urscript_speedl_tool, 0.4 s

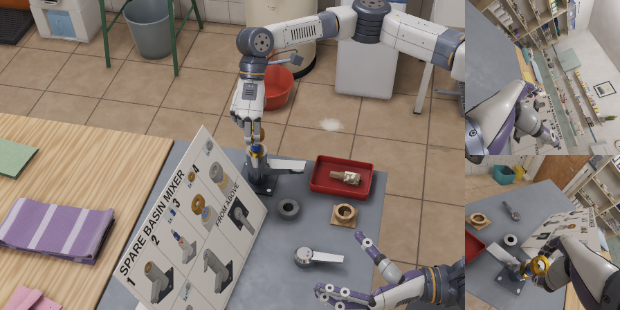R -19 1040 1041, -2 100 0, -19 0 -98, 40, tips 15 19 124, 23 73 125, 6 74 125, -10 42 56, -22 42 51. L 122 882 559, -77 -15 62, 63 -18 75, 96, tips 15 12 123, 21 -106 124, 4 -106 125, -13 -107 122, -28 -104 102. Camera 1218, -5 73 68, 100 7 0

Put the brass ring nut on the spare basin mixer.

speedl(in_tool([0.002, -0.001, 0.068, -0.01, -0.01, 0.00]), a=5) # right
rq_move(189) # right
set_thumb([0.000, 0.000, 0.000]) # right
set_index([0.000, 0.000, 0.000]) # right
set_middle([0.000, 0.000, 0.000]) # right
set_ring([0.000, 0.000, 0.000]) # right
set_little([0.000, 0.000, 0.000]) # right
speedl(in_tool([0.000, 0.000, 0.000, 0.00, 0.00, 0.00]), a=5) # left
rq_move(0) # left
set_thumb([0.000, 0.000, 0.000]) # left
set_index([0.000, 0.000, 0.000]) # left
set_middle([0.000, 0.000, 0.000]) # left
set_ring([0.000, 0.000, 0.000]) # left
set_little([0.000, 0.000, 0.000]) # left
